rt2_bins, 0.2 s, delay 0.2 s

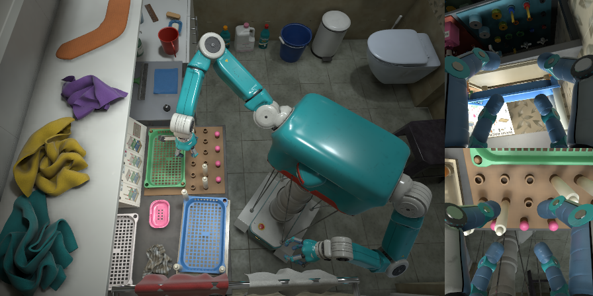R 282 -486 239, 1 -1 -100, -99 12 -1, 50, tips 0 -32 123, 32 0 123, 0 32 123, -31 0 123. L 353 79 125, 37 -53 -76, 46 82 -34, 50, tips 0 32 123, 32 0 123, 0 -32 123, -32 0 123. Base. Camera 601 -95 1316, -35 -24 -91, -59 81 1

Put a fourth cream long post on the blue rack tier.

0 107 114 109 128 128 128 154 128 128 128 128 128 128 128 128 128 128 128 128 128 128 128 128 128 128 153 128 128 128 128 128 128 128 128 128 128 128 128 128 128 128
